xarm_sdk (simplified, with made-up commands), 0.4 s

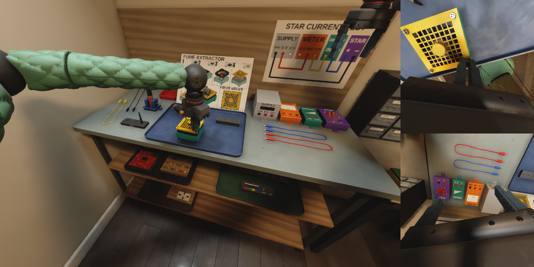R 672 -586 1147, 0 0 -100, 0 100 0, 110. L 660 -49 880, 0 0 -100, -80 -60 0, 7. Camera 147 -13 1261, 78 -8 -62, -11 -99 0
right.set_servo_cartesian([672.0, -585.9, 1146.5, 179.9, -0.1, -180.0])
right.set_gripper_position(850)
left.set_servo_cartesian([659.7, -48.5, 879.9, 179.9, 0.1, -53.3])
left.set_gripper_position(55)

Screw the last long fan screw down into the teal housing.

right.set_servo_cartesian([671.8, -586.1, 1146.3, 179.9, -0.2, -180.0])
left.set_servo_cartesian([659.8, -49.1, 879.9, 180.2, 0.0, -55.9])
left.set_gripper_position(171)
